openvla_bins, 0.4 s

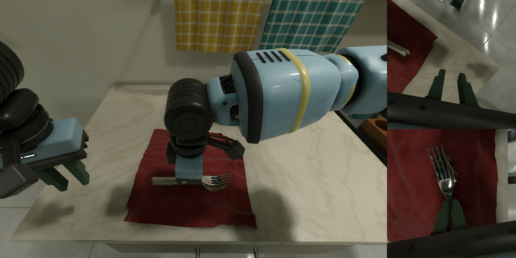R -6 116 399, 1 71 71, -3 71 -71, 6. L -222 94 305, 0 71 71, -94 24 -24, 26. Base. Head 0 45. Camera 1203, 0 -71 -71

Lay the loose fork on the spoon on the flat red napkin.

128 130 130 128 128 128 1 128 128 128 128 128 128 60 128 128 128 128 128
